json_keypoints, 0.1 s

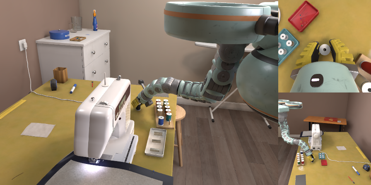R 725 57 40, 65 7 -75, 10 -99 0, 25. Camera -242 750 639, 74 -54 -41, -57 -82 3
{"arm": {"points": [646.8, 48.6, 129.8, 723.1, 79.0, 39.5, 727.7, 34.1, 39.5]}}

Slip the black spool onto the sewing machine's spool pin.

{"arm": {"points": [646.7, 48.4, 137.8, 723.3, 76.0, 47.6, 727.3, 37.1, 47.5]}}
